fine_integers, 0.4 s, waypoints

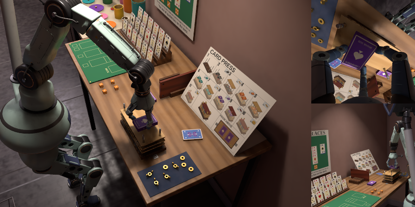R 311 -363 140, 0 0 -100, 1 100 0, 69, tips 0 -48 146, 34 21 146, -34 21 146. Base. Camera -28 -1146 1079, 32 63 -71, 89 -45 0
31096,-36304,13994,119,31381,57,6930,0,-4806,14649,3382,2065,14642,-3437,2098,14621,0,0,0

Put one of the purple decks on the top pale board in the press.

31142,-36797,11859,123,31384,56,5382,0,-3436,14467,3367,1261,14531,-3267,1186,14507,-28,26,0
